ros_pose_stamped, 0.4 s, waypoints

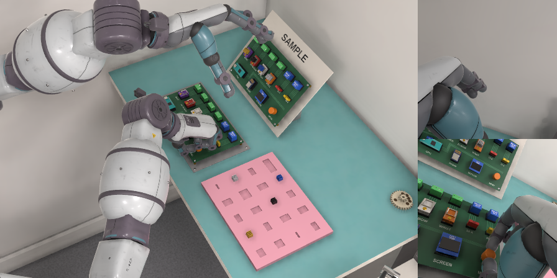R 749 -179 843, 8 0 -100, 80 -60 7, 3, tips 24 41 132, 27 74 134, 9 55 79. L 709 -326 1266, 21 -72 -66, -97 -10 -21, 119, tips 21 14 152, 30 -130 154, 6 -130 154. Base. Camera 35 -747 1988, 51 38 -77, 60 -80 0
right_pose: {position: {x: 0.7492, y: -0.1788, z: 0.8429}, orientation: {x: 0.893, y: 0.448, z: 0.036, w: 0.020}}
right_gripper: {position: 0.0026}
right_thumb: {thumb_x: 0.0238, thumb_y: 0.0415, thumb_z: 0.1321}
right_index: {index_x: 0.0272, index_y: 0.0736, index_z: 0.1344}
right_middle: {middle_x: 0.0086, middle_y: 0.0553, middle_z: 0.0786}
left_pose: {position: {x: 0.7090, y: -0.3257, z: 1.2664}, orientation: {x: 0.647, y: -0.641, z: 0.362, w: 0.198}}
left_gripper: {position: 0.1190}
left_thumb: {thumb_x: 0.0214, thumb_y: 0.0135, thumb_z: 0.1519}
left_index: {index_x: 0.0299, index_y: -0.1296, index_z: 0.1536}
left_middle: {middle_x: 0.0058, middle_y: -0.1301, middle_z: 0.1545}
base: {forward: 0.0000, left: 0.0000, turn_left: 0.000}

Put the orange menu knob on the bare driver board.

right_pose: {position: {x: 0.7490, y: -0.1787, z: 0.8304}, orientation: {x: 0.893, y: 0.449, z: 0.037, w: 0.018}}
right_gripper: {position: 0.0000}
right_thumb: {thumb_x: 0.0267, thumb_y: 0.0556, thumb_z: 0.1262}
right_index: {index_x: 0.0289, index_y: 0.0613, index_z: 0.1285}
right_middle: {middle_x: 0.0086, middle_y: 0.0554, middle_z: 0.0786}
left_pose: {position: {x: 0.7093, y: -0.3256, z: 1.2655}, orientation: {x: 0.646, y: -0.645, z: 0.359, w: 0.194}}
left_thumb: {thumb_x: 0.0213, thumb_y: 0.0135, thumb_z: 0.1519}
left_index: {index_x: 0.0300, index_y: -0.1295, index_z: 0.1536}
base: {forward: 0.0010, left: -0.0001, turn_left: 0.000}
